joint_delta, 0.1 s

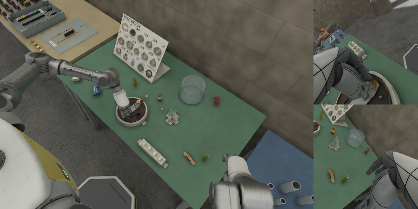R joints 33 106 -41 126 94 -37 7, 525 -438 312, 0 0 -100, 87 50 0, 54, tips 11 2 134, 16 99 135, 7 47 80, -11 43 71. L joints 45 54 -61 110 97 -57 -56, 509 148 73, -2 -6 -100, 26 96 -6, 2, tips 18 -43 132, 24 -62 134, 6 -60 135, -11 -59 131. Torso joints 870. Base. Camera 229 -372 1044, 39 36 -84, 68 -73 1

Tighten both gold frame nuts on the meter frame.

R501499500499500498500501t500500500i500500500m500500500r500500499 L496496497494497502495498t502475488i498515494m500507496r500500500 B500500500
